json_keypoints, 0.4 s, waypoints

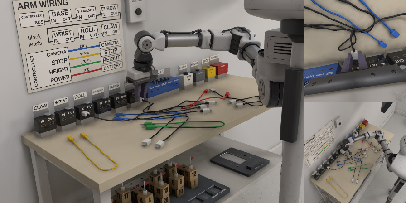R 763 92 50, 21 0 -98, 0 100 0, 17. Base. Camera -255 920 460, 72 -63 -31, -67 -74 -6
{"arm": {"points": [737.4, 91.5, 167.7, 762.7, 73.0, 50.4, 762.5, 110.1, 50.4]}, "base": [0.0, 0.0, 0.000]}

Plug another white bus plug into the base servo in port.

{"arm": {"points": [741.6, 93.7, 167.8, 768.8, 81.2, 51.1, 768.7, 101.2, 50.7]}, "base": [0.1, 0.0, 0.000]}
